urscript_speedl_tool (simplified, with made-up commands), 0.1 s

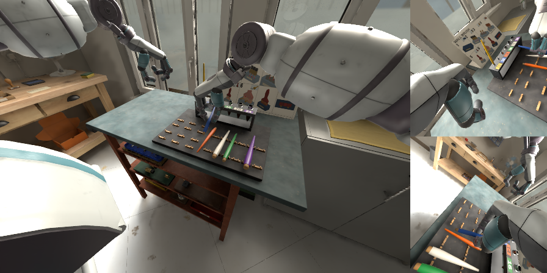R 18 267 428, 7 100 5, -87 4 49, 0, tips 21 44 153, 24 72 154, 9 54 83. L -206 201 621, 0 100 -1, -83 -1 -56, 9, tips 24 -37 133, 27 -78 135, 9 -54 93. Camera 388, 0 64 77, 100 0 0

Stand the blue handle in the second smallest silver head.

right: speedl(in_tool([-0.117, 0.058, -0.093, -0.12, -1.06, 0.05]), a=5)
right: rq_move(255)
right: set_thumb([0.000, 0.010, 0.000])
right: set_index([0.001, -0.010, 0.000])
right: set_middle([0.000, 0.000, -0.019])
left: speedl(in_tool([-0.001, -0.001, 0.000, 0.00, 0.00, 0.00]), a=5)
left: rq_move(236)
left: set_thumb([0.000, 0.000, 0.000])
left: set_index([0.000, 0.000, 0.000])
left: set_middle([0.000, 0.000, 0.000])
